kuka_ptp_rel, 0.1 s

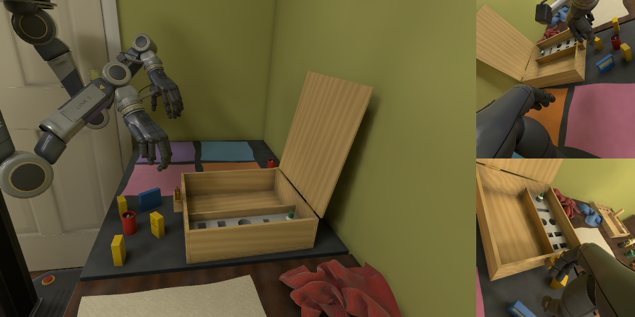R joints -10 21 -30 104 -30 -115 71, 432 -98 153, 1 0 -100, 69 -73 0, 30, tips 16 25 124, 24 69 125, 6 69 125, -10 40 66, -21 39 60. L joints 16 27 -3 110 40 -115 -44, 434 182 223, 0 0 -100, -57 82 0, 96, tips 15 12 123, 21 -106 124, 4 -106 125, -13 -107 122, -28 -104 102. Torso joints 613. Base. Camera 509 -787 469, 19 90 -40, 98 -18 5

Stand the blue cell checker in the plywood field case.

R: PTP_REL {A1 -4.22, A2 -1.52, A3 3.45, A4 -1.12, A5 -1.65, A6 0.26, A7 3.23}
R: GRIP(29.1)
